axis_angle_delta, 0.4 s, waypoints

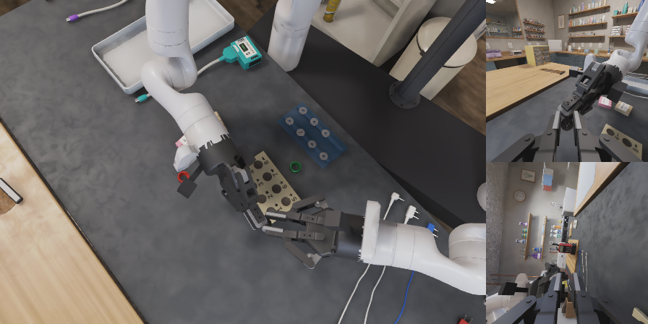R 528 -104 135, 35 93 -13, 9 -17 -98, 15. L 517 -59 144, 40 -88 -26, -91 -42 0, 18. Camera 695 -47 819, -32 -18 -93, -61 79 6

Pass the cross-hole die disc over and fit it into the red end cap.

right position: 0.0 0.0 0.0; gripper: 0.0
left position: 0.0 0.0 0.0; gripper: 1.1
